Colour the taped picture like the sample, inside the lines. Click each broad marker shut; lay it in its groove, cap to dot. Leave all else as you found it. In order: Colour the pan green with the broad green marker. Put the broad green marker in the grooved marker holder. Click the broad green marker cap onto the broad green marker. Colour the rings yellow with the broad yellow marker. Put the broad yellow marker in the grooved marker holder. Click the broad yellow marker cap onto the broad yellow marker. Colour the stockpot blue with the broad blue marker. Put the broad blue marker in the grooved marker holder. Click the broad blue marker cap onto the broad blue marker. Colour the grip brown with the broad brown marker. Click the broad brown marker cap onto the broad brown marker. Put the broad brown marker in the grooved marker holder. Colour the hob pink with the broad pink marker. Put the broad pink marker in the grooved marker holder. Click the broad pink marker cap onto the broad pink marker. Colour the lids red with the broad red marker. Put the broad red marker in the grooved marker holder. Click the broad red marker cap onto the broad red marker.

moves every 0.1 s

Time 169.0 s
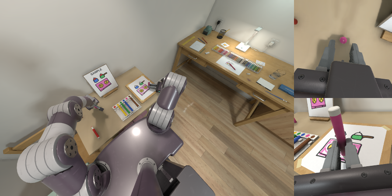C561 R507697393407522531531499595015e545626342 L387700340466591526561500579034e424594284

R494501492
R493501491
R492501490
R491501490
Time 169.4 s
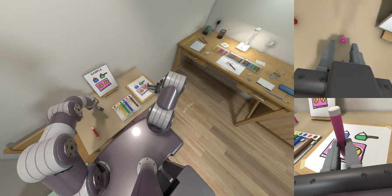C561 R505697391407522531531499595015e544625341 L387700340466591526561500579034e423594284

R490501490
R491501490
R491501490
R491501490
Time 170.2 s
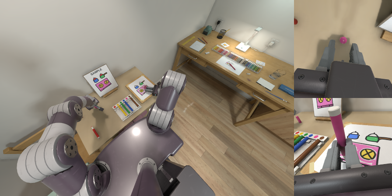C561 R498697384407522530531499595015e541622340 L387700340466591526561500579034e424594284

R491501490
R491501491
R493501491
R494501491
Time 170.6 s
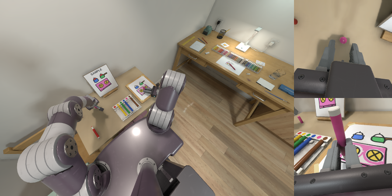C561 R496697381407522530531499595015e539622338 L387700340466591526561500579034e424594284

R493501491
R491501490
R490501490
R491501489
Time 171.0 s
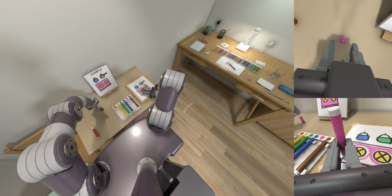C561 R492697378407522530531499595015e538621337 L387700340466591526561500579034e424594284

R492501489
R493501490
R495501495
R497501500
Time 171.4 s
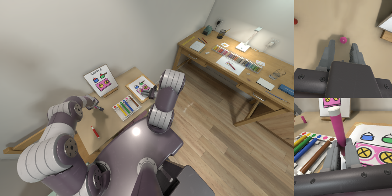C561 R491697376407522530531500595015e536620336 L387700340466591526561500579034e424594284

R496501504
R493501506
R491501507
R490500507
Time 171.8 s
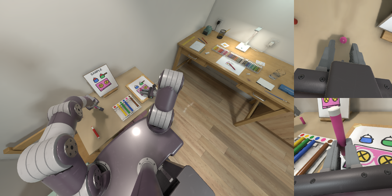C561 R488697379407522530530500595015e535620338 L387700340466591526561500579034e424594284

R491501507
R492501507
R492501507
R491501507
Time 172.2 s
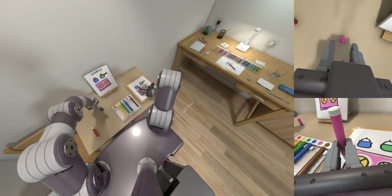C561 R485697382407522530530500595015e532621339 L387700340466591526561500579034e424594284

R491501506
R491500506
R492500506
R492500507
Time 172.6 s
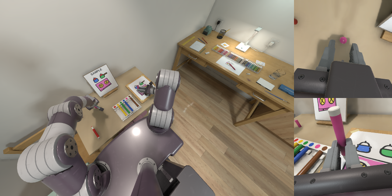C561 R481697386407522530530500595015e530621341 L387700340466591526561500579034e424594284

R492500507
R492500507
R492500507
R492500506
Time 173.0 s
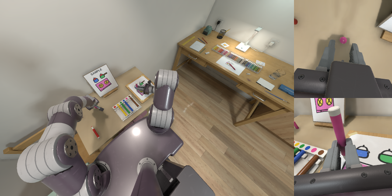C561 R479697389407522530530500595015e528622342 L387700340466591526561500579034e424594284

R494500504
hold
R502501503
R505500504
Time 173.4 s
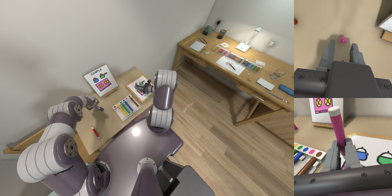C561 R478697391407521530530500595015e527623343 L387700340466591526561500579034e424594284

R504501503
hold
hold
hold
R503500502
